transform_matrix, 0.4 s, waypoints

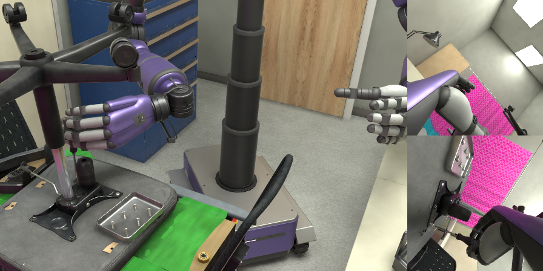R 444 -722 911, -45 -88 -18, 88 -47 10, 26, tips 26 55 217, 37 106 219, 7 109 219, -22 105 212, -48 107 191. L 754 12 1080, -18 -98 10, -96 15 -24, 168, tips 26 18 216, 37 -182 218, 7 -183 219, -22 -184 213, -49 -181 180. Camera 1647 -705 1605, -81 26 -52, 29 96 2
right matrix: 0.174 0.878 -0.446 0.444 0.113 -0.468 -0.876 -0.722 -0.978 0.102 -0.180 0.911; gripper: 0.026; thumb: 0.026 0.055 0.217; index: 0.037 0.106 0.219; middle: 0.007 0.109 0.219; ring: -0.022 0.105 0.212; little: -0.048 0.107 0.191
left matrix: -0.218 -0.959 -0.182 0.754 0.140 0.154 -0.978 0.012 0.966 -0.239 0.101 1.080; gripper: 0.168; thumb: 0.026 0.018 0.216; index: 0.037 -0.182 0.218; middle: 0.007 -0.183 0.219; ring: -0.022 -0.184 0.213; little: -0.049 -0.181 0.180

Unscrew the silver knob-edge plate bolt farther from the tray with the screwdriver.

right matrix: 0.175 0.877 -0.448 0.445 0.113 -0.470 -0.875 -0.719 -0.978 0.103 -0.181 0.910; gripper: 0.012; thumb: 0.027 0.083 0.208; index: 0.036 0.088 0.213; middle: 0.007 0.104 0.217; ring: -0.021 0.101 0.211
left matrix: -0.219 -0.959 -0.182 0.754 0.140 0.154 -0.978 0.012 0.966 -0.240 0.101 1.080
